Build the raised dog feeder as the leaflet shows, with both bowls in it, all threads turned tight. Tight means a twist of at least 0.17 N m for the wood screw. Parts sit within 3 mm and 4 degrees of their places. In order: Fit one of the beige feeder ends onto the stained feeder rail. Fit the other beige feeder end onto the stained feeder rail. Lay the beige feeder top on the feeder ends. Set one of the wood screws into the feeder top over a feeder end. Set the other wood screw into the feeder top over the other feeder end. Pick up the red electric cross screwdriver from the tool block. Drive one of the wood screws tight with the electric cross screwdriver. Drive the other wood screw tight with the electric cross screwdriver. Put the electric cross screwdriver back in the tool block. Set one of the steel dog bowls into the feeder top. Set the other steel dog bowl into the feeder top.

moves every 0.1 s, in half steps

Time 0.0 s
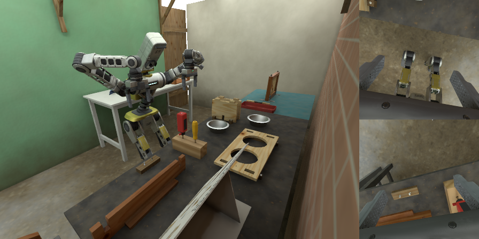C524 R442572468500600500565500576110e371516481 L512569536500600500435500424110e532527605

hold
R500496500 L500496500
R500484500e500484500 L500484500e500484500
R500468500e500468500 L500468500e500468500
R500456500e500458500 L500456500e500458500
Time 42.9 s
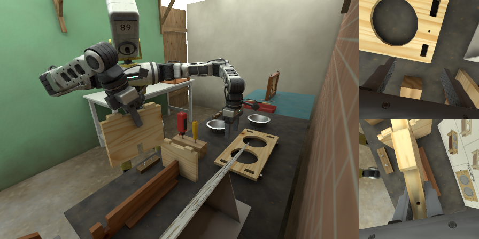C524 R463558371523595521567501426018e393525396 L556597420500600500437500423076e553532491

R477524466500538500500 L580562558500498500500
R477524466500538500500 L578562559
R477524466500538500500 L578560559
R477524466500538500500 L579560557e503512524
R477522466500536500500 L576560553501498498500
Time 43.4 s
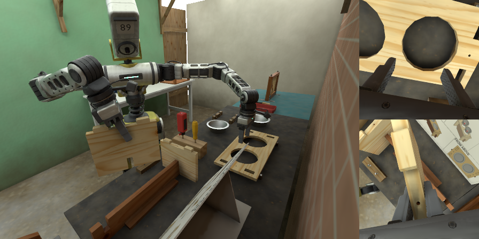C524 R458565362529595512537501407018e384529394 L577613436499600500437500422076e555537501

R476522463500536500500 L571558550
R476524463499538502500 L557546543
R477522466499538502500 L539532529
R476522465498538499500 L520516513
R476522465498538499500
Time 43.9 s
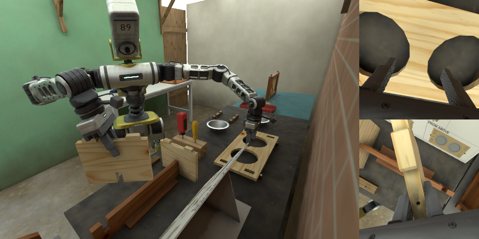C524 R451571352531595500502500400018e378532393 L588623444500600500438500422076e555540502

R474524464500538500500
R476524465500538500500
R476524465500538500500
R476522465500538500500
R475522466500538500500
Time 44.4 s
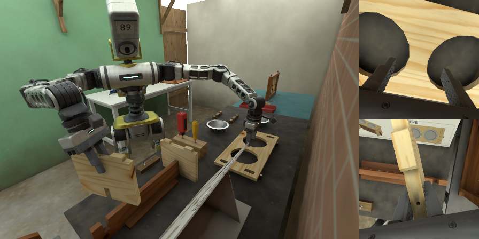C524 R445578342529595490467500406018e374535393 L588623444500600500438500422076e555540502

R475524466500538500500
R475530466500536500500
R476534467499534502500
R483540476499526502500
R490540486500516500500
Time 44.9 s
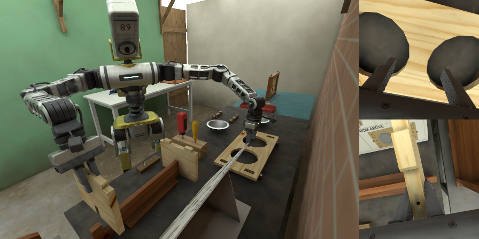C524 R439586335525595482442500419018e373538393 L588622444500600500438500422076e555540502

R496524495
R498506499500502500500
L499500502
hold
hold
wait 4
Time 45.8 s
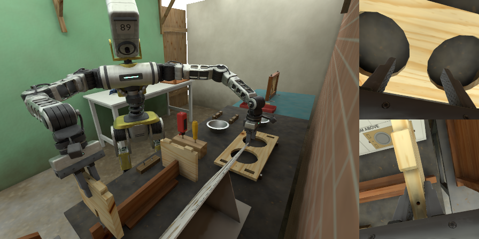C524 R439590334524595482439500420018e373540394 L588623444500600500438500422076e555540502

R500514500
R502534501
R502552501
R500558500
R500548500
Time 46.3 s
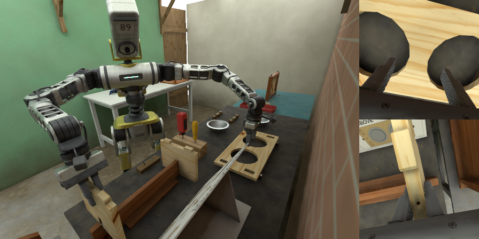C524 R439600334524595482440500420018e374544394 L588623444500600500438500422076e555540502

R500536500
R500534500
R499540502
R499542502
R499538502
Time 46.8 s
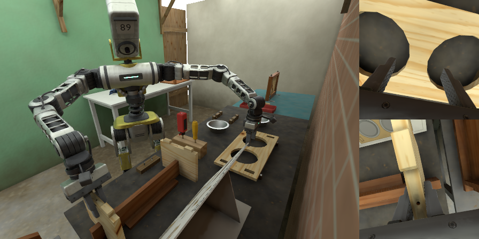C524 R439611334524595482439500420018e375549395 L588623444500600500438500422076e555540502

R500522500
R500506500
hold
hold
R500502500500500500522 L500514500
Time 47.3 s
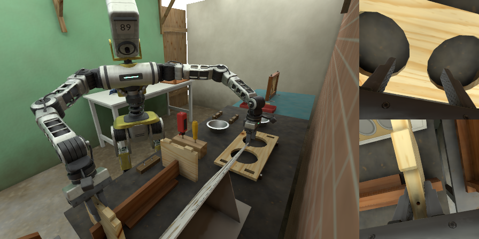C524 R439614334524595482439500420018e375551395 L588623444500600500438500422076e555540502

R500498500 L500532500
R500482500 L502552501499500502500
R500458500 L502560501
R500428500 L500554500
R499406502500498500500 L500540500
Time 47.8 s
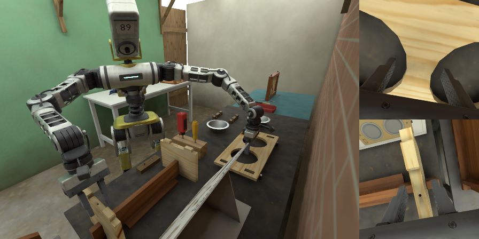C524 R439602334524595481440500420040e374547394 L588636444499600500438499422076e554546497

R499398511501488503500 L500522500
R497406523503474504500 L500510500498498499460
R494438537505454507500 L500502500500498500460
R489476551505438512497 L500500500500500500460
R489498555504430513500 L501500498500500500490
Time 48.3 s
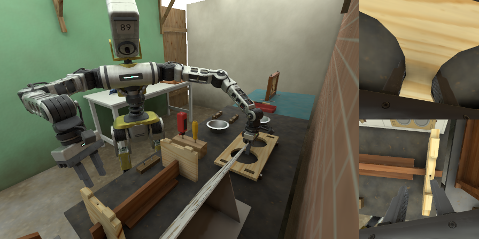C524 R437586343523597493474499404037e370538394 L588638444499600500439499421041e554547496

R489502555502430513500 L501500498500500500490
R489504555502430513500 L500500500500500500490
R487506554500430513500
R487506554497428514500
R487504554497428514496
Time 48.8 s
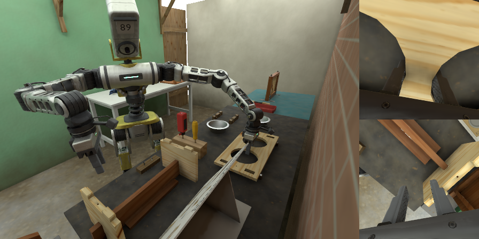C524 R435587356512599503532499405037e367538394 L588638444499600500439499421041e554547496

R487504552496430512500
R488504550494430511500
R488504550493430510500
R490504549491430509497
R488504548489430508500
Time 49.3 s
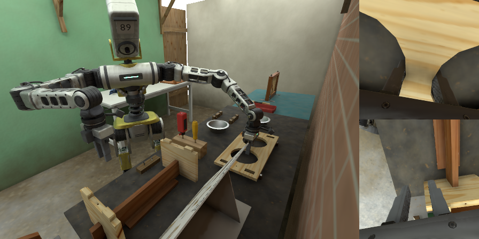C524 R431588370501600500583500445030e363537395 L588638444499600500439499421041e554547496

R490504549488430505500e478492504
R490502549489430503500e475490505
R491502547487430502500
R493504548488430501500
R493504548487430500497
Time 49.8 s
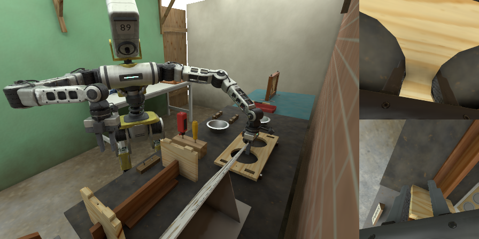C524 R428589384502599487599500514030e356536396 L588638444499600500439499421041e554547496

R495504549488430498500
R495504549488432496500
R497504548489432494500
R497502546492436494500
R498500538494450495500
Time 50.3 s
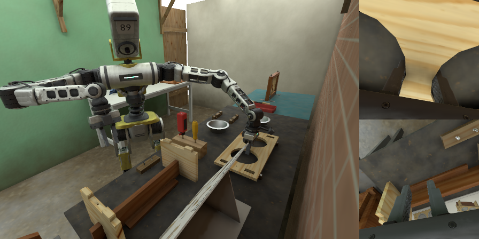C524 R427590397516597482573500568027e347537399 L588638444499600500439499421041e554547496

R498502526496464495500
R500502513
R500500504500494500500
hold
hold
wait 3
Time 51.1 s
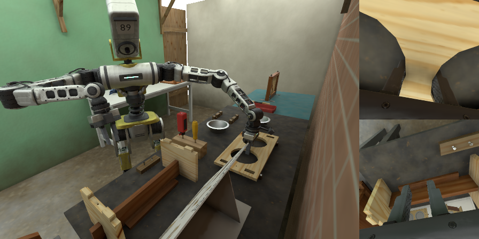C524 R427590400520597483564500577027e344537400 L588638444499600500439499421041e554547496

R498502499
hold
hold
hold
L498480499
L494458499
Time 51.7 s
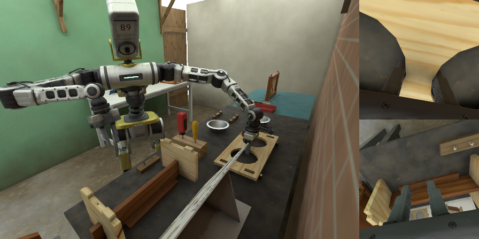C524 R427590400520597483564500577027e344537401 L588638444499600500439500421041e554547497

L481430497
L465410498
R500500500 L449404494e505458546
L438408493
L433410490
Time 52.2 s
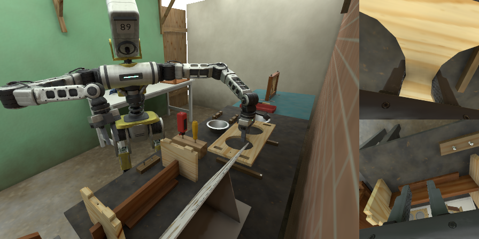C524 R427590400520597483564500577027e344537401 L578616443500600500439500421041e555537508

L432410487
L432410483
L431414480
L424428474
L414442466
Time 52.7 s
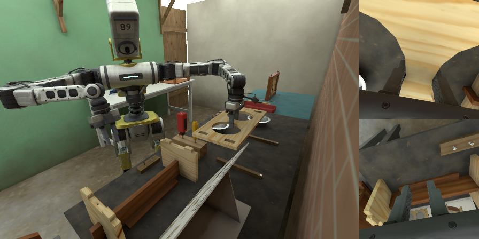C524 R427590400520597483564500577027e344537401 L559594438500600500439500421041e555533510

L407460458e499480459
L403474452
L406482447500500500500
L406486442
L407486440
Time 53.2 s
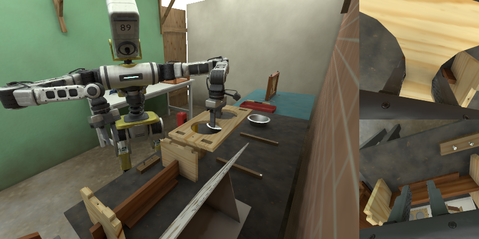C524 R427590399520597483564500577027e344537401 L535587425500600500439500420041e554529495

L411486438
L413486434
L413486432499500502500e463482411
L416484431e457480414
L417484430
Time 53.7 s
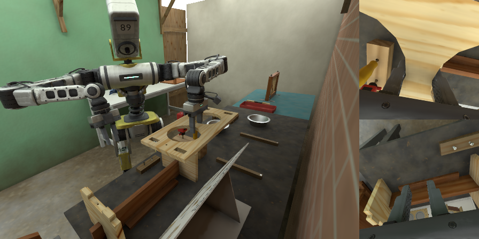C524 R427590399520597483564500577027e344537400 L511584407500600500440500420041e546525471

L417486430
L416488431
L416494431
L416504431
L415516433
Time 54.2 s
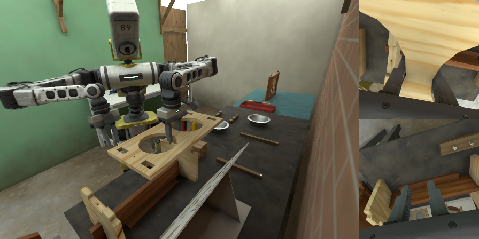C524 R427590399520597483564500577027e344537400 L489582389499600500439500420041e528525449

L418526437
L420532442
L424532447
L438524459
L458516472498498499500
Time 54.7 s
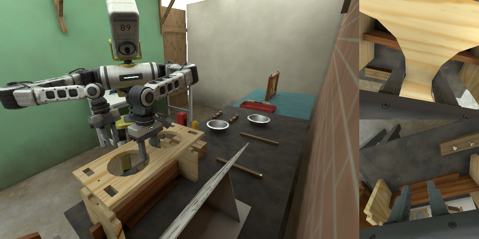C524 R427590399520597483564500577027e344537401 L468590374499600500439500420041e505531436

L482506486
L496502495500500500500
hold
hold
L499514502
